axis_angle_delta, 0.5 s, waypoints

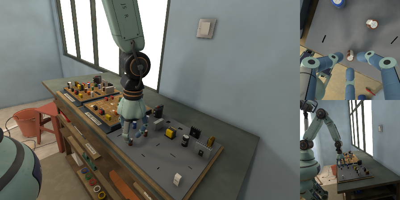R 336 -98 865, 0 0 -100, 1 -100 0, 30, tips 0 -23 147, 20 12 146, -20 12 147. Base. Camera 64 -404 1197, 69 59 -42, 68 -73 9

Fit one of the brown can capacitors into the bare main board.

position: 0.0 -0.1 -2.0; rotation: -0.93 -0.22 -0.31 0.3; gripper: 2.6; thumb: 0.0 0.2 -0.1; index: -0.2 -0.1 -0.1; middle: 0.2 -0.1 -0.1
base: 0.0 0.0 0.0
